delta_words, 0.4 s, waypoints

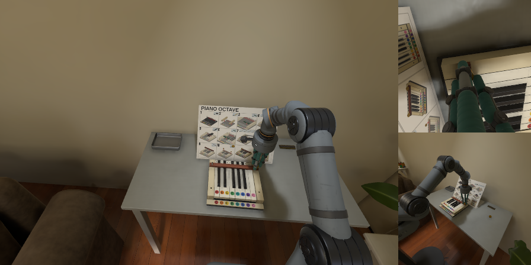R 286 722 567, 0 100 0, 50 0 -87, 24. Base. Camera 799, 0 67 75, 100 0 0

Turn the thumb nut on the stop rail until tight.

R right 2 cw 50 close 11
